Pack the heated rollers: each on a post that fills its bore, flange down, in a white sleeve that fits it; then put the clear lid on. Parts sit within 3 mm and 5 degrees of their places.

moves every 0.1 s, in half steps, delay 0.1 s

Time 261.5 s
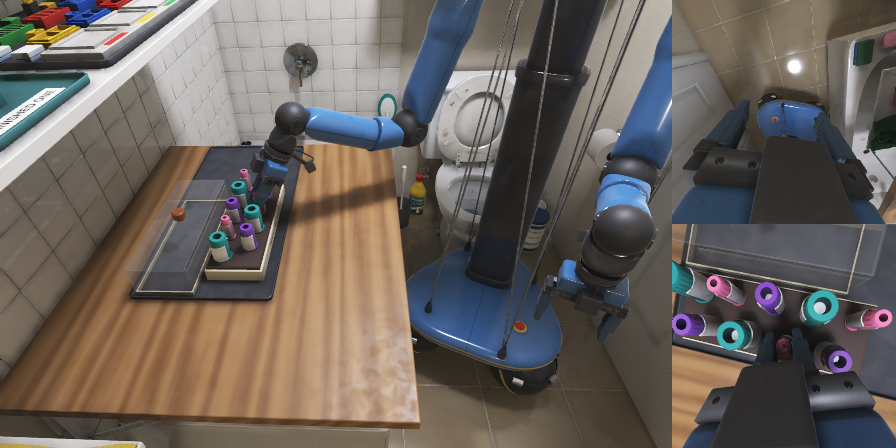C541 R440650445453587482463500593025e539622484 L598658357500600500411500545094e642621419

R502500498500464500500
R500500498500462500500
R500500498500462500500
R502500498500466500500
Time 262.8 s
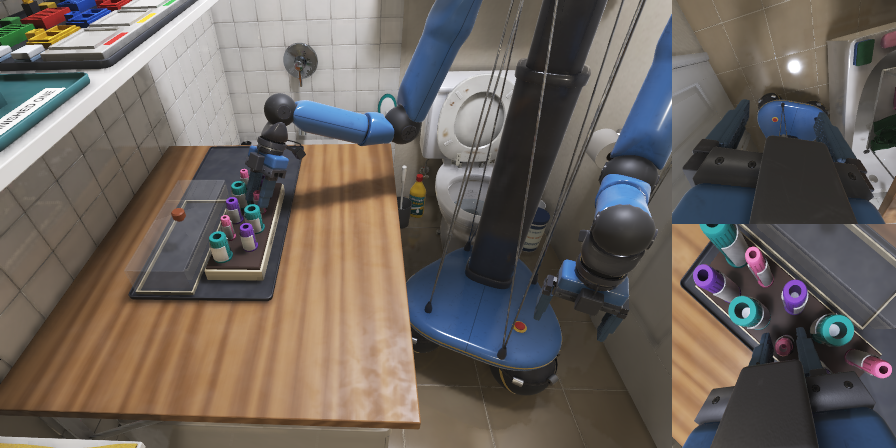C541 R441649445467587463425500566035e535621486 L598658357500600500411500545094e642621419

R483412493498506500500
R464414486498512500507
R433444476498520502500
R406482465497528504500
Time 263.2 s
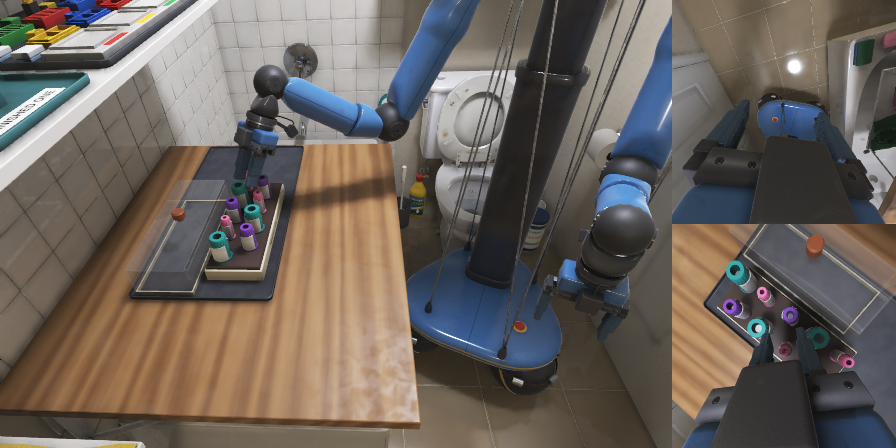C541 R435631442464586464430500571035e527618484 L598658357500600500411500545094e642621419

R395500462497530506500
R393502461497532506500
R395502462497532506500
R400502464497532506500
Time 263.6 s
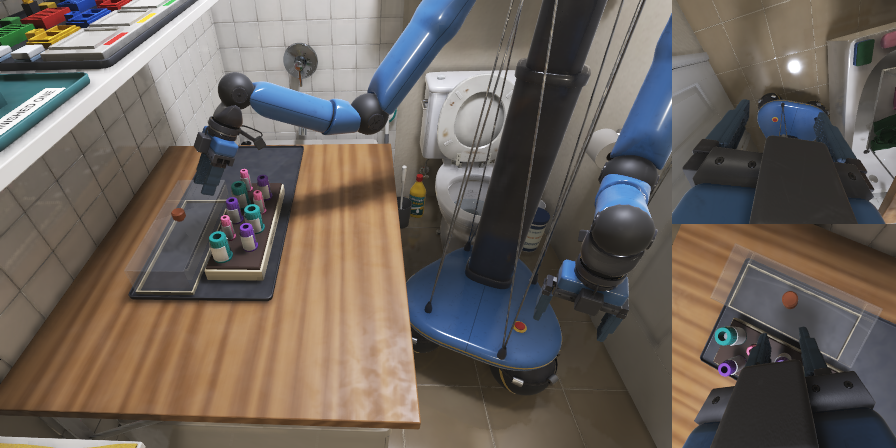C541 R412630434454584472448500585042e513608477 L598658357500600500411500545094e642621419

R417508471497526506500
R441512479497518506500
R467512489499510504500
R490510498
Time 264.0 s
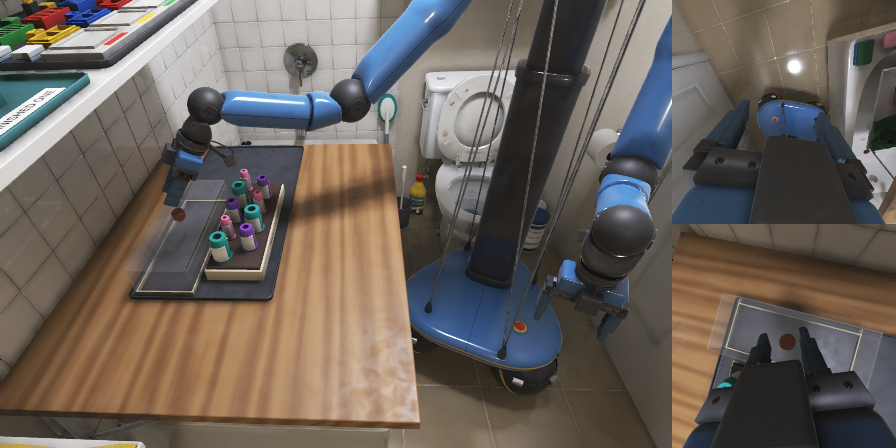C541 R396632429447582479463500593042e501596470 L598658357500600500411500545094e643621419

hold
R502502500
hold
hold
hold
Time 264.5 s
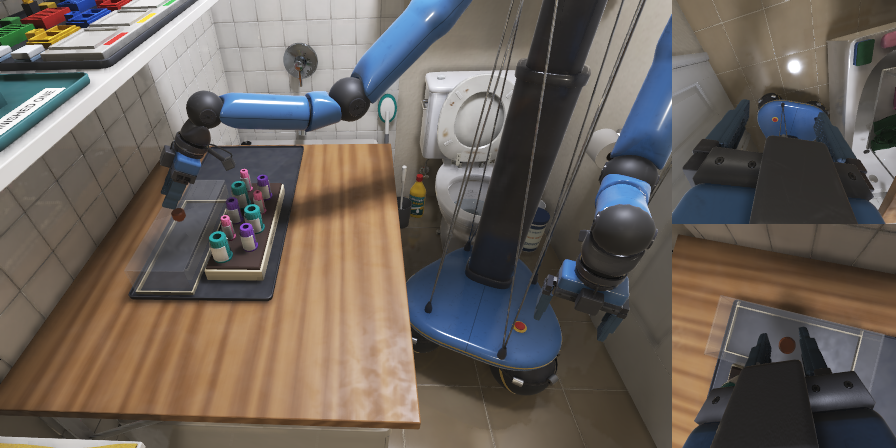C541 R395633429447582479464500593042e501595469 L598658357500600500411500545094e643621419

hold
R502518502
R502536502
R502546500
R500544500500500500478
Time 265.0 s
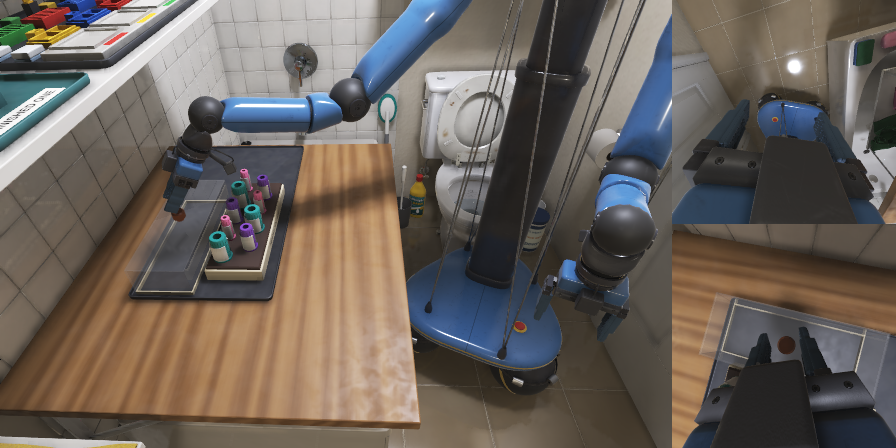C541 R396637429447582479464500593042e501596470 L598658357500600500411500545094e642621419

R500532500
R500516500
R502506500
hold
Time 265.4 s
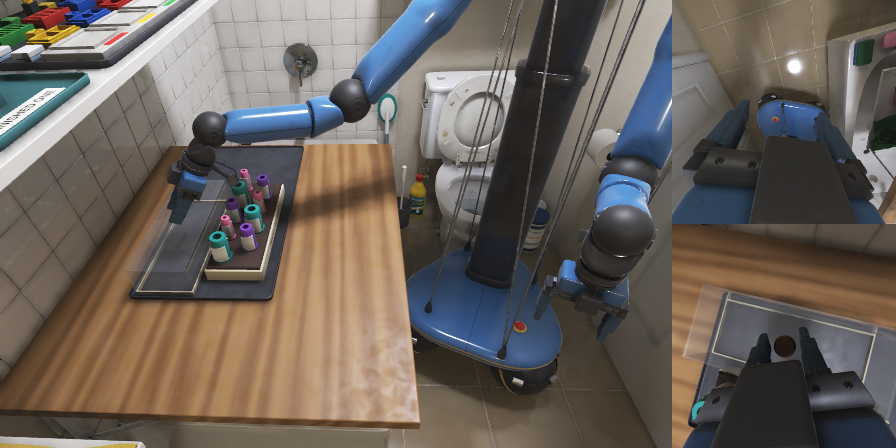C541 R396645429447582479464500593040e502596470 L598658357500600500411500545094e642621419

hold
hold
hold
R500464500
R500428500
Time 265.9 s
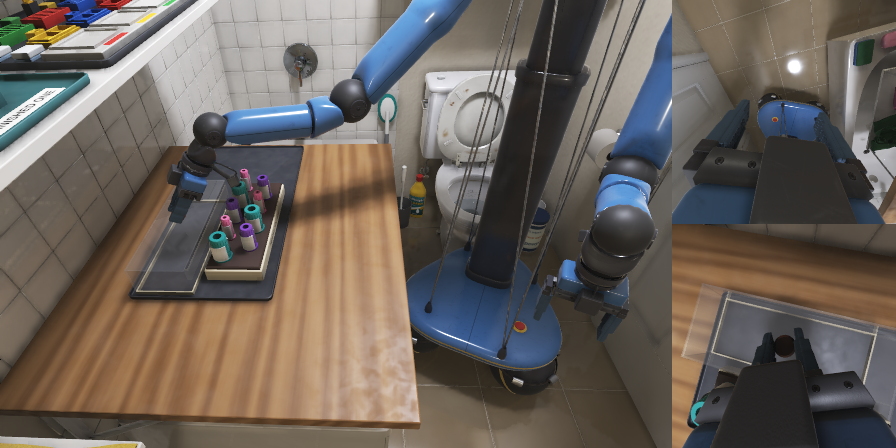C541 R396645429447582479464500593029e502596470 L598658357500600500411500545094e642621419

R500396500
R508386503
R529394509
R555414512
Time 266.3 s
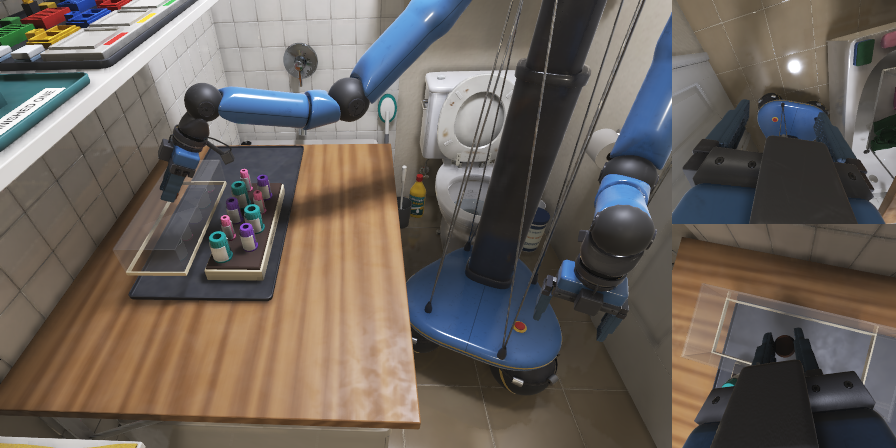C541 R396626429447582480464500593029e501595469 L597658357500600500411500545094e642621419

R582448519
R599476525
R607492529
R605492528
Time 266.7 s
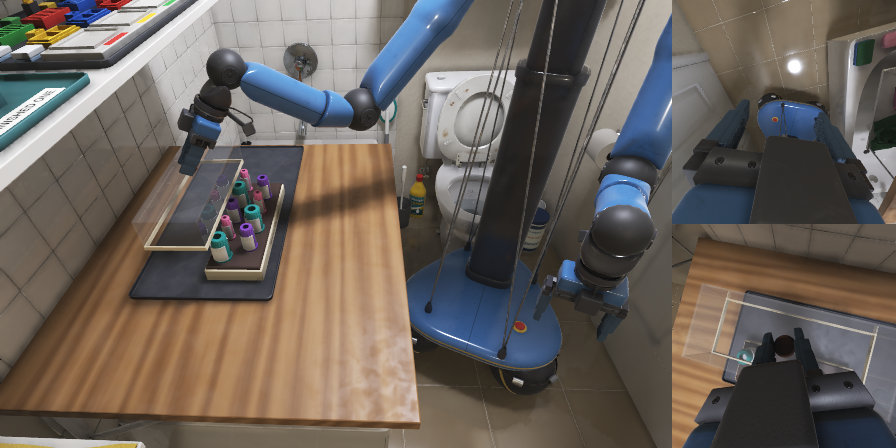C541 R413615433447582479464500593029e509604472 L597658357500600500411500545094e642621419

R588498522
R564506516
R535508509
R512506504
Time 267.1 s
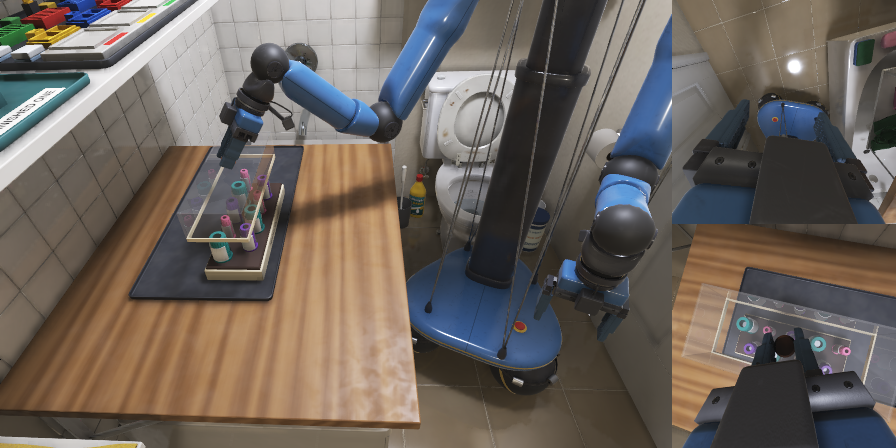C541 R432615437447582479464500593029e522614475 L598658357500600500411500545094e642621419

R502504500
R500500500
hold
hold
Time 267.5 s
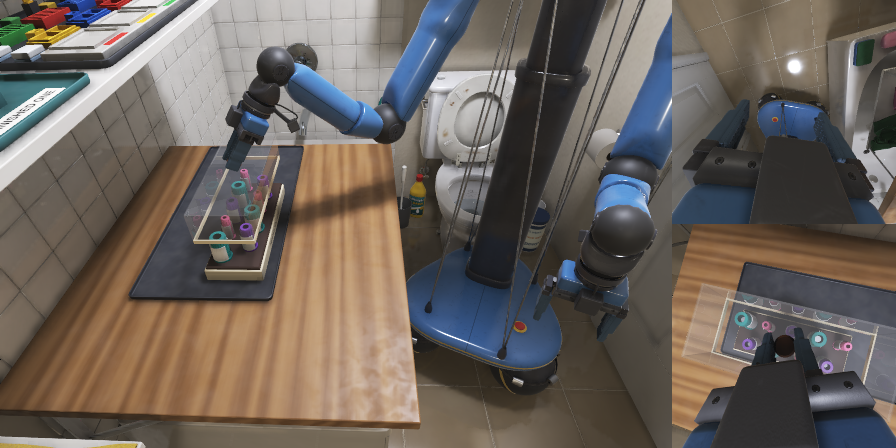C541 R433616438447582479464500593029e524615476 L597658357500600500411500545094e642621419

hold
hold
R502510500
R502526500498502500500
R502544500
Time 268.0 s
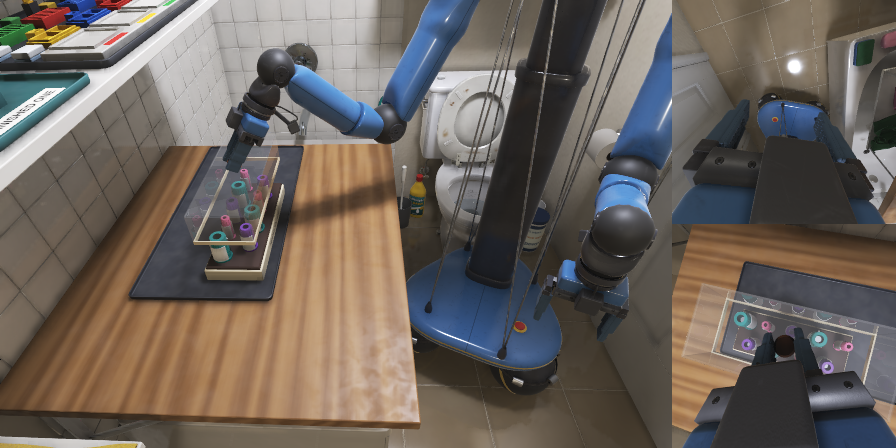C541 R433618438447582479464500593029e524615476 L598658357500600500411500545094e642621419

R502556500
R502556500
R502544500
R502530502
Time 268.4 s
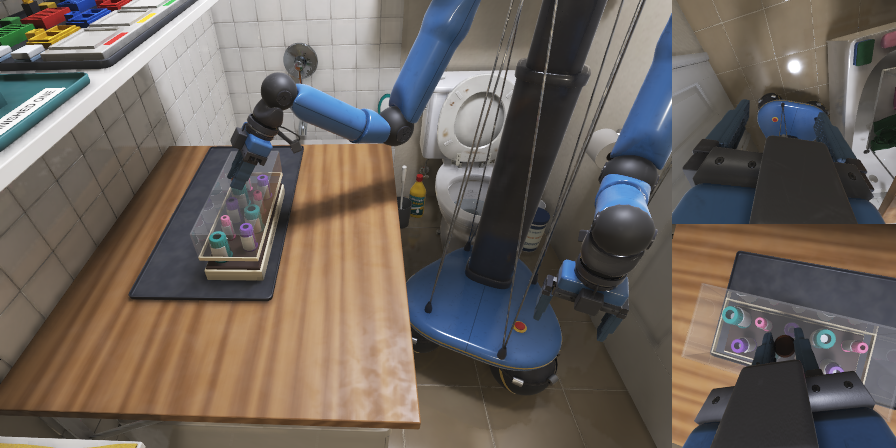C541 R433630437447582479464501593029e529618478 L598658357500600500411500545094e642621419

R502518502
R502512500
R502508500
R502508500
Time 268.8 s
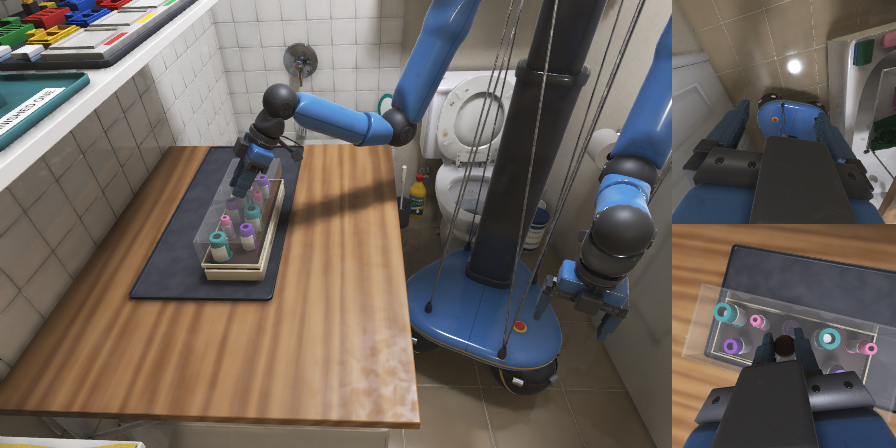C541 R433635437447582479464501593029e531619479 L598658357500600500411500545094e642621419

R502510500
R502508500500500500500
hold
hold
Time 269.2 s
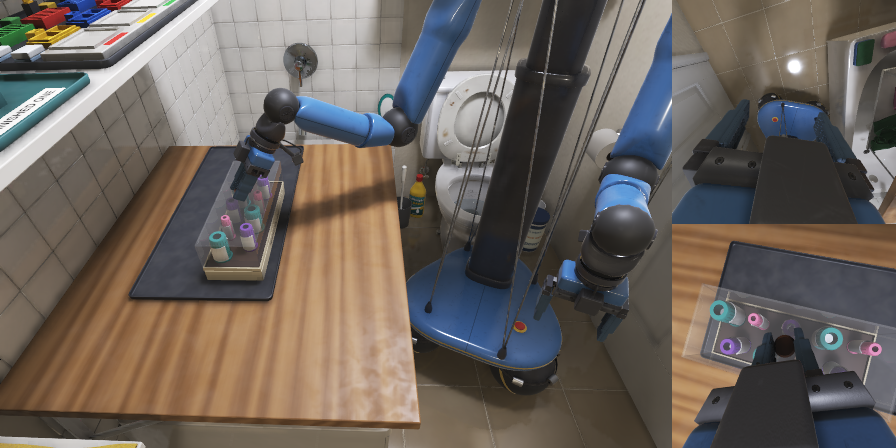C541 R433637437447582480464500593029e532619480 L598658357500600500411500545094e642621419

R502500500500500500515
hold
hold
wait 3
R500500502
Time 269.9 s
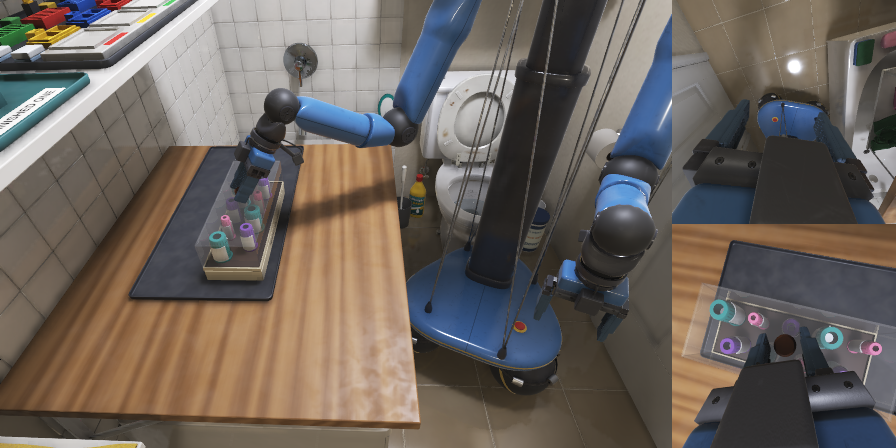C541 R433637437447582480464500593044e532619480 L598658357500600500411500545094e642621419

hold
hold
hold
R504466501
R516432504500500500540
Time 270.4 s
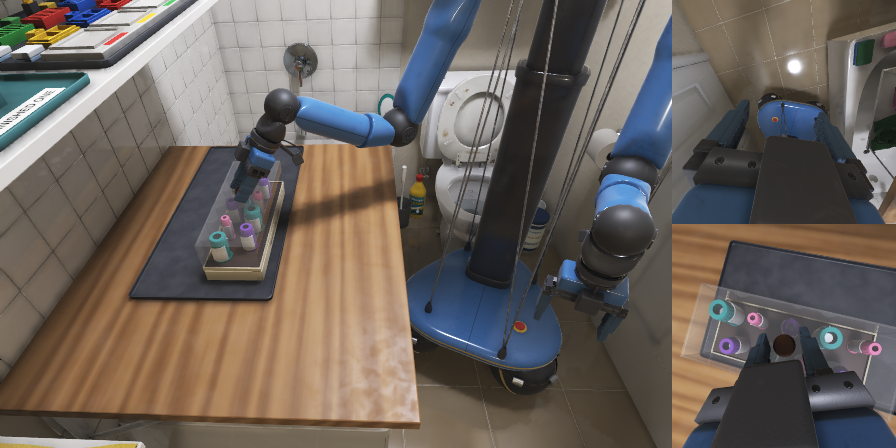C541 R433637438447582480464500593044e532619480 L598658357500600500411500545094e643621419

R544428517500500500540
R568442529500500500540
R570458529500500500540
R555472523500500500540
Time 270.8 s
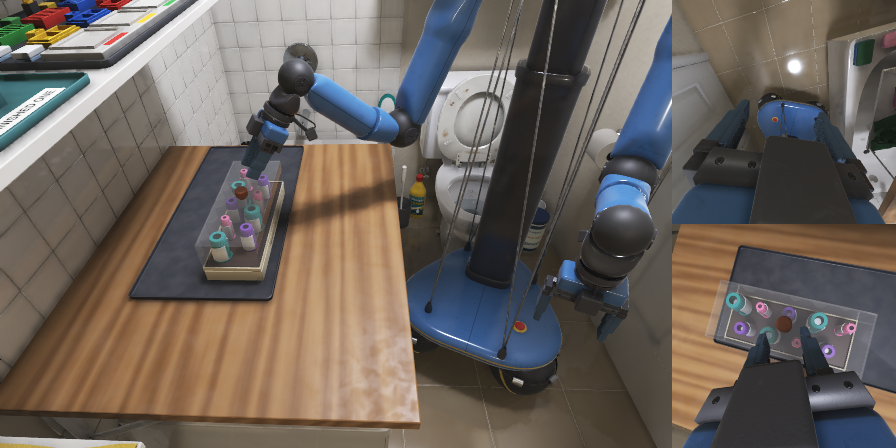C541 R444622442446582479464500593053e534620480 L598658357500600500411500545094e642621419

R529486510500500500534
R508498503
R500502500
hold
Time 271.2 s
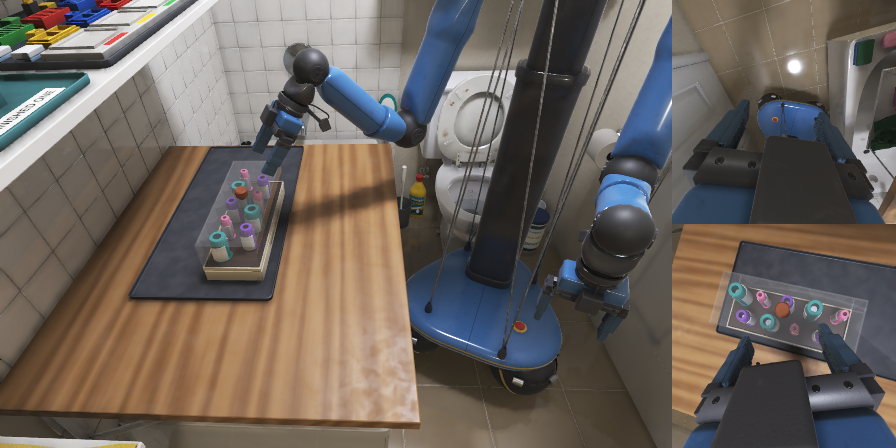C541 R449620444446582479464500593094e538622482 L598658357500600500411500545094e643621419

hold
hold
hold
hold
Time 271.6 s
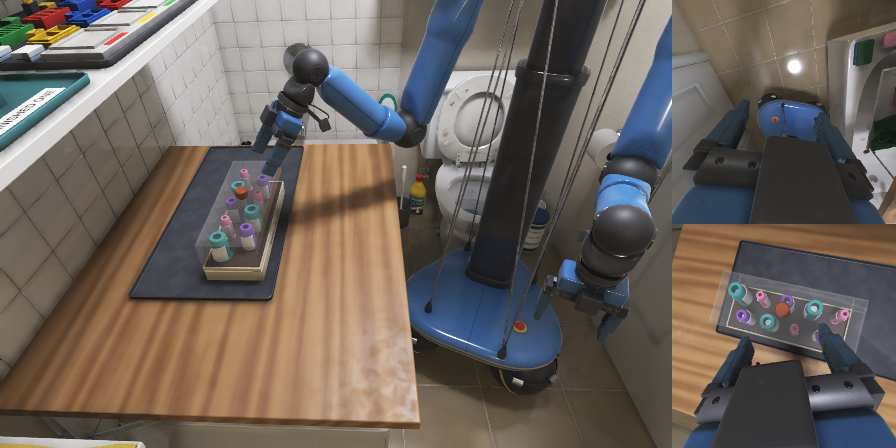C541 R450620444446582479464500593094e538622482 L598658357500600500411500545094e642621419

hold
hold
hold
hold
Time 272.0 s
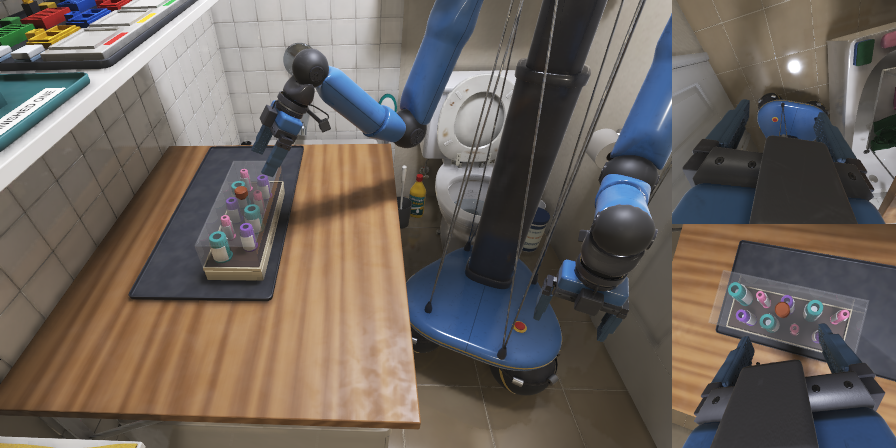C541 R449620444446582479464500593094e538622482 L598658357500600500411500545094e642621419

hold
hold
hold
hold
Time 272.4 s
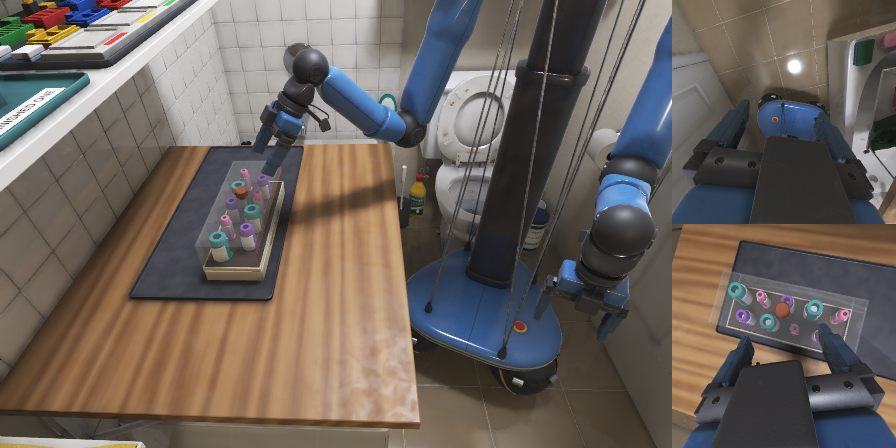C541 R449620444446582479464500593094e538622482 L598658357500600500411500545094e642621419

done
